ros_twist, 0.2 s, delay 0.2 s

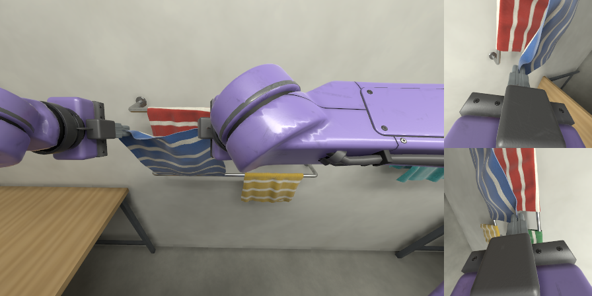R 431 -51 1324, 87 10 -48, 49 -9 86, 2. L 477 163 1319, 85 -16 -50, -49 9 -87, 2. Base. Head -10 35. Camera 137 -15 1483, 81 -14 -57, -17 -98 0

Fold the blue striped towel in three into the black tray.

right_twist: {linear: {x: 0.000, y: 0.000, z: 0.094}, angular: {x: 0.00, y: 0.00, z: 0.00}}
right_gripper: {position: 0.005}
left_twist: {linear: {x: 0.000, y: 0.001, z: 0.096}, angular: {x: 0.00, y: 0.00, z: 0.00}}
left_gripper: {position: 0.003}
cmd_vel: {linear: {x: 0.000, y: 0.000}, angular: {z: 0.00}}
head: {pan: 0.00, tilt: 0.00}
